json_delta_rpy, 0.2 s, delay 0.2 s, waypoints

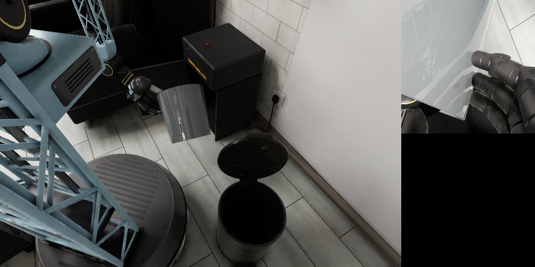R 475 -70 439, -3 -77 -64, -18 63 -75, 0, tips 0 -9 174, 30 12 177, 0 13 178, -30 13 178. Camera -209 -479 1196, 59 20 -78, 28 -96 -3

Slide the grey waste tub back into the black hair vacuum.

{"arm": {"position": {"x": 38.0, "y": 22.0, "z": -33.9}, "rotation": {"roll": 3.0, "pitch": -7.5, "yaw": 3.0}, "thumb": {"thumb_x": 0.0, "thumb_y": 21.0, "thumb_z": -12.1}, "index": {"index_x": 0.0, "index_y": -8.4, "index_z": -3.5}, "middle": {"middle_x": 0.0, "middle_y": -12.2, "middle_z": -5.0}, "ring": {"ring_x": 0.0, "ring_y": -6.9, "ring_z": -2.0}}}
